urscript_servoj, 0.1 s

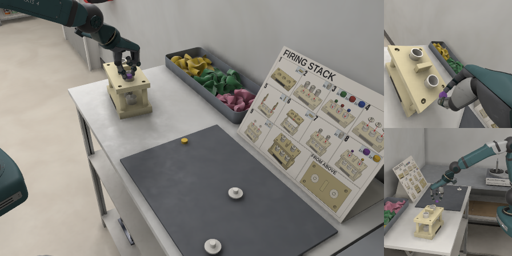R joints 6 3 116 23 0, 558 -34 164, 1 -1 -100, 100 -9 1, 8, tips 15 29 125, 16 59 126, 7 45 65. Torso joints 490. Base. Camera -92 -845 688, 62 52 -59, 65 -76 0
servoj([0.0987, 0.0521, 2.0240, 0.4079, -0.0076])
rq_move(233)
set_thumb([0.015, 0.029, 0.125])
set_index([0.016, 0.059, 0.126])
set_middle([0.007, 0.045, 0.065])
set_torso([0.490])
set_base([0.000, 0.000, 0.0000])

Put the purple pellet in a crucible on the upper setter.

servoj([-0.0055, 0.1136, 1.9139, 0.4501, 0.0024])
rq_move(255)
set_thumb([0.016, 0.037, 0.123])
set_index([0.017, 0.051, 0.123])
set_middle([0.007, 0.045, 0.064])
set_base([0.000, 0.000, -0.0002])
